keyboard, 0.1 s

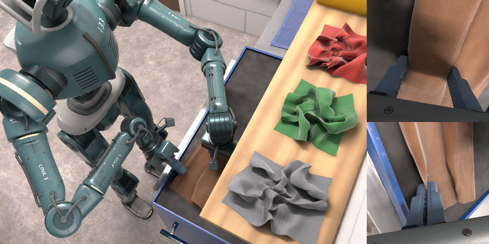R -125 1006 417, 55 77 -33, 67 -64 -38, 2. L 4 1009 450, 1 100 0, -86 1 51, 56. Base. Camera 1417, -10 86 50, 99 12 0

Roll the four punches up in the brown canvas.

R> z2 L> x9
